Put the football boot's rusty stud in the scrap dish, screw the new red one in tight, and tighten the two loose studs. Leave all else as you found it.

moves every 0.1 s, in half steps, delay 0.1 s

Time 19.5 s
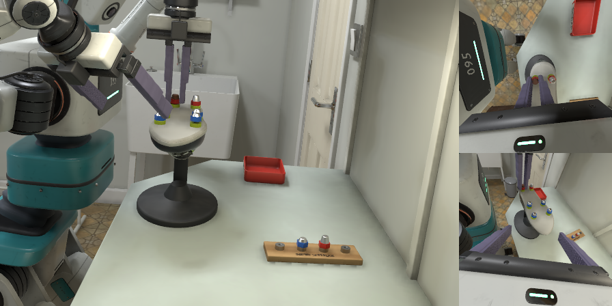C516 R465552486541564564587493451128e373548435 L477560546500600500596500528017e466496620

L501500498500396500500e500500500
L501500498500396500500e500500500
L501500498500396500500e500500500
L501500498500394500500e497498500
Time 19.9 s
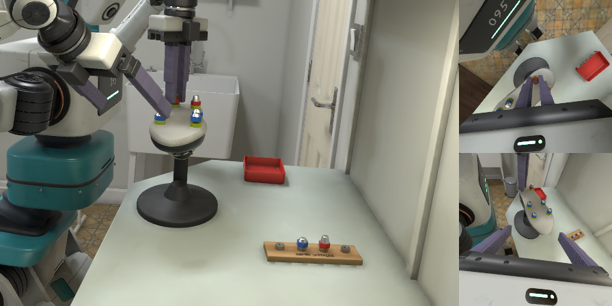C516 R465552486541564564587493451128e373548435 L477560546500600500555500583017e466496620

L501500498500394500500e502502501
L501500498500396500500e504504501
L501500498500396500500e503502503
L501500498500396500500e502500501
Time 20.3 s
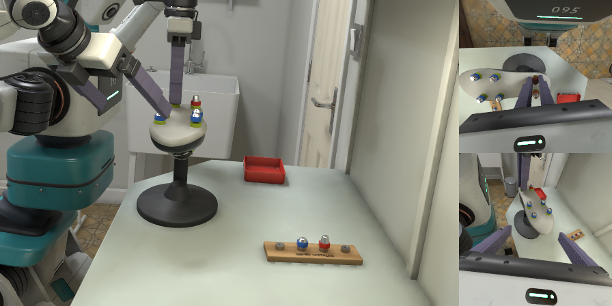C516 R465552486541564564587493451128e373548435 L477560546500600500478500598017e466496620

L501500498500402500500e496496502
L501500498500440500500
L500500500498480499500
hold
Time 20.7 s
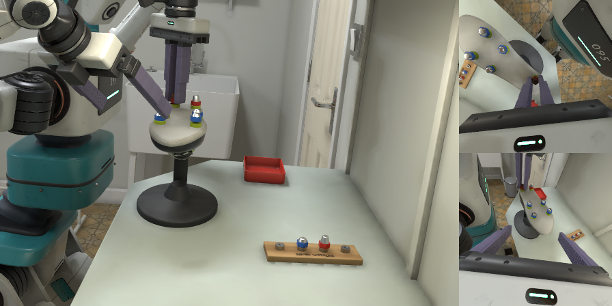C516 R465552486541564564587493451128e373548435 L477560546500600500422500563017e465495620

hold
L501500498500500500511
hold
hold
